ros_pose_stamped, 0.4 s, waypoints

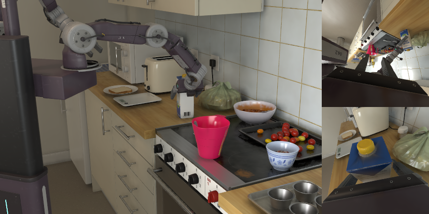R 577 -410 98, 68 44 -59, 55 -84 0, 105. L 330 -93 334, -16 -80 -57, 93 -32 20, 44. Camera -1232 -1008 636, 89 35 -30, 36 -93 -2
right_pose: {position: {x: 0.5774, y: -0.4102, z: 0.0977}, orientation: {x: -0.854, y: -0.254, z: -0.436, w: 0.128}}
right_gripper: {position: 0.1047}
left_pose: {position: {x: 0.3304, y: -0.0929, z: 0.3339}, orientation: {x: 0.748, y: 0.476, z: -0.318, w: 0.335}}
left_gripper: {position: 0.0440}

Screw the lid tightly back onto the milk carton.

right_pose: {position: {x: 0.5134, y: -0.4514, z: 0.1582}, orientation: {x: -0.854, y: -0.254, z: -0.435, w: 0.128}}
left_pose: {position: {x: 0.3297, y: -0.0930, z: 0.3342}, orientation: {x: 0.748, y: 0.476, z: -0.318, w: 0.335}}
